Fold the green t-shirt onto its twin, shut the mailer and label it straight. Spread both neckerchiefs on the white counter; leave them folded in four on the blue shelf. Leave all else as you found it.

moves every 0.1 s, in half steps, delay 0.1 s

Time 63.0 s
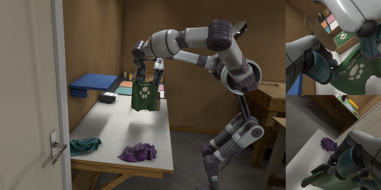C518 R530585579489599501493500400002t521541654i532563655m506564655e562547713 L501584581490599501493500400002t522459654i533437655m506435655e591500497

hold
hold
hold
B500497500
B500492500
B500487500
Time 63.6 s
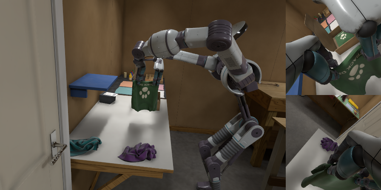C518 R530585579489599501493500400002t521541654i532563655m506564655e562547713 L501584581490599501493500400002t522459654i533437655m506435655e591501497

B500483500
B500480500
B500476500
B500473500
B500470500
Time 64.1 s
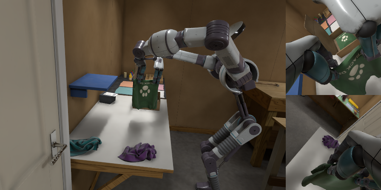C518 R530585590489599501493500400002t521541654i532563655m506564655e563547723 L501584592490599501493500400002t522459654i533437655m506435655e591501506

B500467500
B500464501
B500463501
B499462500
B499461500
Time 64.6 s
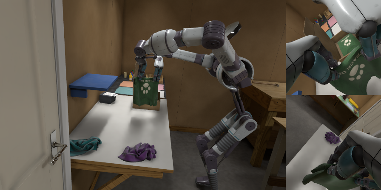C518 R532585608489599501493500400002t521541654i532563655m506564655e564547740 L503584610490599501493500400002t522459654i533437655m506435655e593501524

B500460500
B500461500
B500461500
B500462500
B500464500
